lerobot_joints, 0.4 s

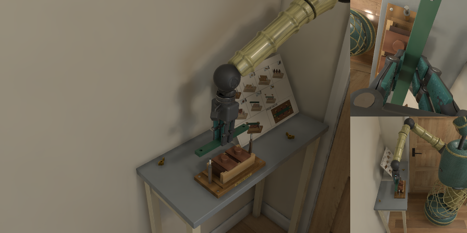R joints 129 18 46 104 -56 -57 -14, 713 -6 161, 2 1 -100, 96 -27 1, 25. Torso joints 645. Camera 301 778 805, 53 -66 -53, -80 -59 -6
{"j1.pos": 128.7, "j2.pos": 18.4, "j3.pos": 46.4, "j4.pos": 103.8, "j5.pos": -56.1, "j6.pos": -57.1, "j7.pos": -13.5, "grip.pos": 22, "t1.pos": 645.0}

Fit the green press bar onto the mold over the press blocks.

{"j1.pos": 130.4, "j2.pos": 19.5, "j3.pos": 45.6, "j4.pos": 108.6, "j5.pos": -56.6, "j6.pos": -55.7, "j7.pos": -11.3, "grip.pos": 14, "t1.pos": 644.3}
